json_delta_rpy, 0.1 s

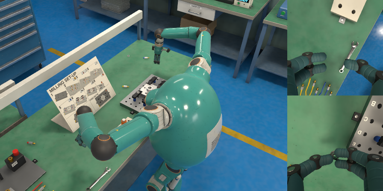R 434 -477 114, 2 -1 -100, -37 93 -2, 2, tips 0 -12 129, 12 7 131, -12 6 131. L 278 401 158, 0 0 -100, -95 -30 0, 30, tips 0 24 130, 12 -23 131, -12 -23 131. Base. Camera -456 1009 1311, 42 -62 -66, -82 -57 1

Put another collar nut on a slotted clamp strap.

{"right": {"position": {"x": -4.0, "y": 11.6, "z": 0.3}, "rotation": {"roll": 0.0, "pitch": -0.1, "yaw": 7.2}, "grip": 0.00}}
